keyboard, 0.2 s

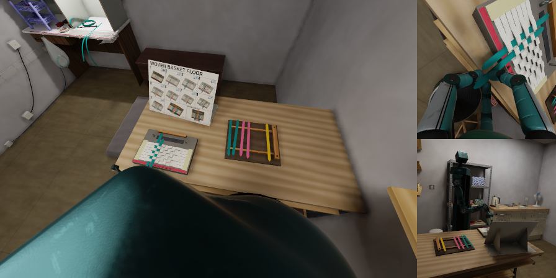R -306 725 238, 12 86 50, 94 -26 23, 15, tips 0 -17 153, 11 6 151, -15 9 153. Base. Head 44 58. Camera 766, 0 85 53, 100 0 0

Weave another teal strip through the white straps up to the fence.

> z5 thumb 0 -3 0 index 2 1 1 middle -1 0 0
